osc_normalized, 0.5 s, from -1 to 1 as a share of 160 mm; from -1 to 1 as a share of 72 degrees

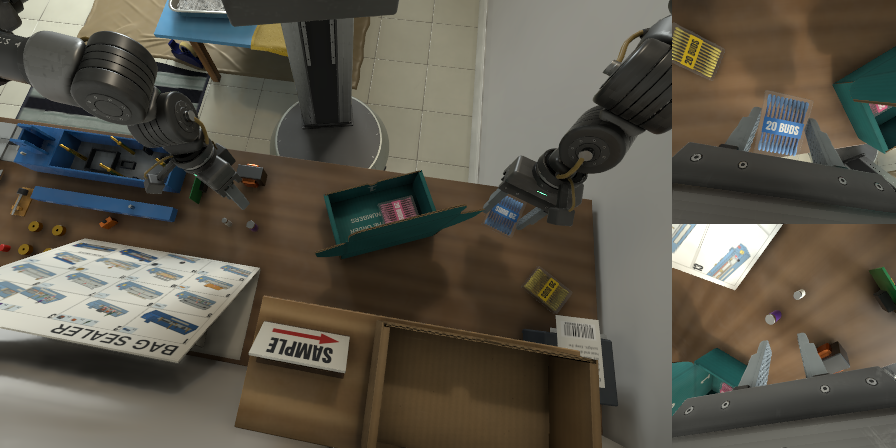R 493 -183 872, 25 18 -95, -63 -72 -30, 36. L 567 352 877, 22 -16 -96, -54 -84 2, 59. Base. Camera 718 28 1456, -26 -1 -97, 6 100 -3

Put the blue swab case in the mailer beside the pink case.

[0.000, 0.000, 0.000, 0.000, 0.000, 0.000, 0.34, -0.467, -0.599, 0.149, 0.046, -0.013, -0.251, -0.01, 0.000, 0.000, 0.000]
